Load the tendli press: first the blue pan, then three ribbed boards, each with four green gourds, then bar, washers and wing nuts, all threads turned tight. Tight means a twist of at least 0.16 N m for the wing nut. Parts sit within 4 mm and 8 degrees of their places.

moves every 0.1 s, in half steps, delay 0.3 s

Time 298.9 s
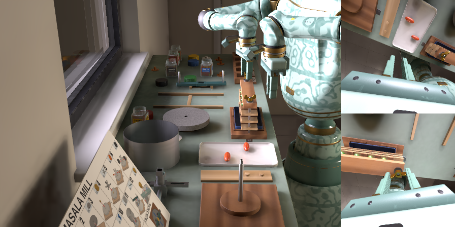C523 R569653691501600501473500596041e536607754 L572634586500600500492500600020e634575548

R500504500500618500500
R500504500500618500500e499474504
R500502500501616498500
R500502500501616498500
R501502498500618500500
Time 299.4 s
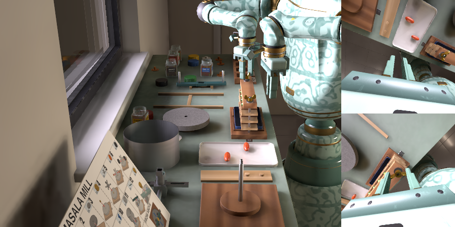C523 R569654691501600499577500564041e535598755 L572633585500600500492500600020e634575548

R501502498500618500500e498472493
R501502498500610500500
R501500498500572500500
R500496500
R500494500
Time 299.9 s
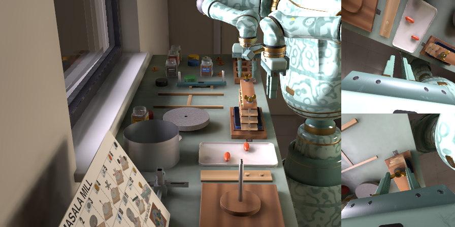C523 R570654691500600499594500465041e535590755 L572633585500600500492500600020e634575548

R500490500
hold
hold
hold
R500496500
R500498500500500500510
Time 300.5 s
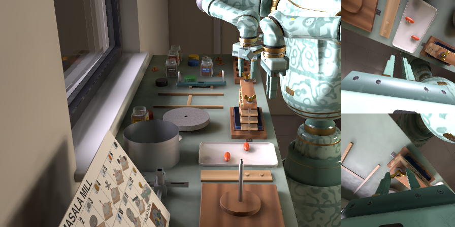C523 R570654691500600499578500438041e535587754 L572633585500600500492500600020e634575548

R500500500500502500509
hold
R502500501500500500500
R502500501500492500500
R501500503500456500500
R499500502500416500500
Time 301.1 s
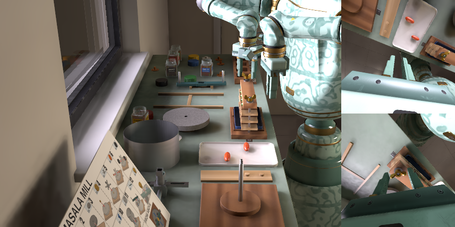C523 R570653691500600499578500437050e535587754 L572634585500600501492500600020e634575548

R499500502500396500500e500534506
R500500500500392500500
R500500500500392500500
R500500500500392500500
R502500501500392500500e502532501
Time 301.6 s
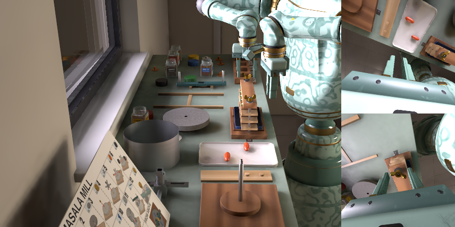C523 R570654691501600499600499492050e535591755 L572634585500600501492499600020e634575548

R500500500499392502500
R500500500499392502500
R500500500500392500500e503534499
R500498500500392500500
R502500501500392500500
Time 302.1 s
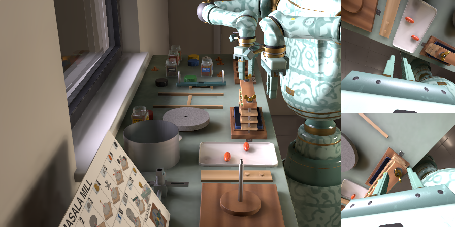C523 R569654691501600500562499578050e535599755 L572633585500600500492500600020e634575548

R502500501500390500500e504532495
R502500501500390500500
R501500498498392499500
R501500498498400499500e508534495
R500500500499436502500
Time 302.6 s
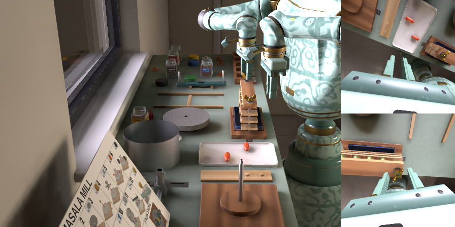C523 R569654691501600502469499595050e536607754 L572634585500600501492500600020e634575548

R500500500499474502500
hold
hold
R502496501500500500500
R502494501500498500483
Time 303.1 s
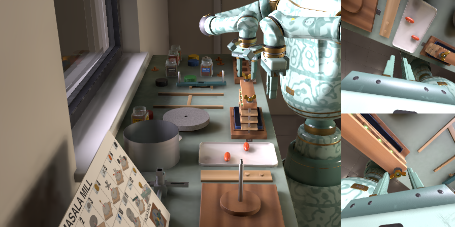C523 R569654691500600501421499562050e538614753 L572634585500600500492500600020e634575548

hold
hold
hold
R500498500500508500491
R500498500500544500500
R500498500500584500500e494474504
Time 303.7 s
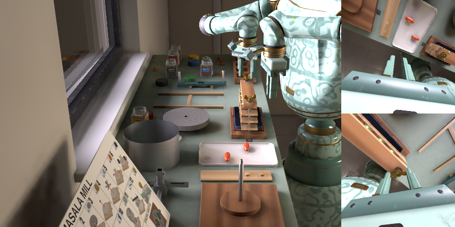C523 R569653691500600501421499561041e537613753 L572634585500600501492500600020e634575548

R502498501500606500500
R502498501500610500500
R502498501501610498500e496470505
R500498500501610498500
R501498498500610500500
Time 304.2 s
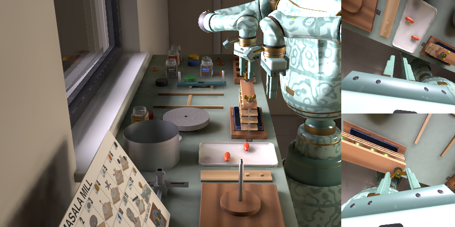C523 R569653691501600501460500592041e536609754 L572634585500600500492500600020e634575548

R501498498502610501500
R501498498502610501500e496470499
R501498498500612500500
R501498498501610498500
R501498498501610498500
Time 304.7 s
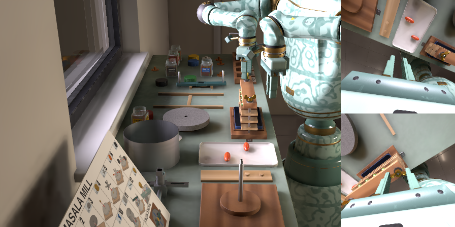C523 R569653691501600500555500583041e535600755 L572633586500600500492500600020e634575548

R499498497500610500500e498470499
R499498497500612500500
R499498497500610500500
R499498497500602500500
R499498497500566500500
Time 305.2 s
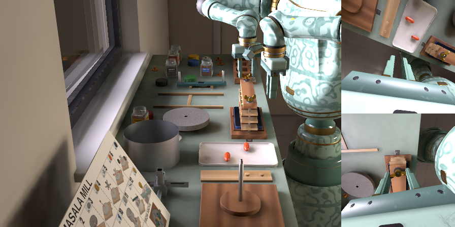C523 R570653691500600499600500499041e535592755 L572634585500600500492500600020e634574548

R499498497500526500510
R499498497500504500509
R499498497
hold
R502498501498492499500e500512504
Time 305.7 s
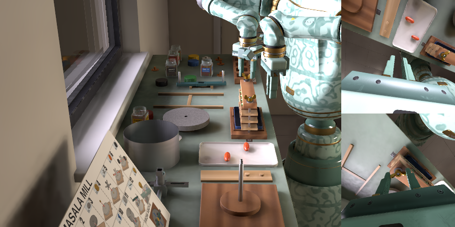C523 R570653691500600499576500435045e535585753 L572633585500600500492500600020e634574548

R502498501498456499500e500522506
R500500500500416500500
R500500500499396502500
R502500501500392500500
R501500503500392500500e501534503
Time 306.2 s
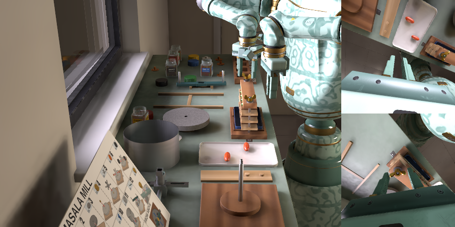C523 R569653691500600499579499439050e535587754 L572634585500600501492500600020e634575548

R500500500499392502500
R502500501499392502500
R502500501500392500500
R501500503500390500500e504534500
R499500502500390500500
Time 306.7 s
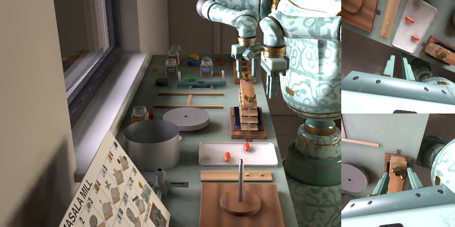C523 R569653691501600499593499536050e535595755 L572634585500600501492499600020e634575548

R500500500499392502500
R502500501500392500500e504534495
R502498501500392500500
R502498501500392500500
R500500500497392501500e506536496
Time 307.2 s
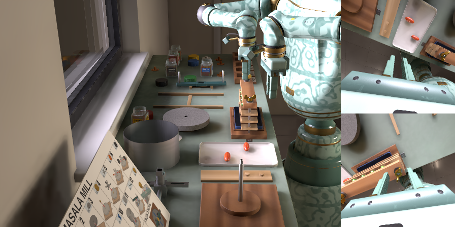C523 R569653691501600501521499598050e535603754 L572634585500600500492500600020e634575548

R500500500498398499500
R499500502500436500500
R499500502499476502500
R502500501
R502500501500500500500
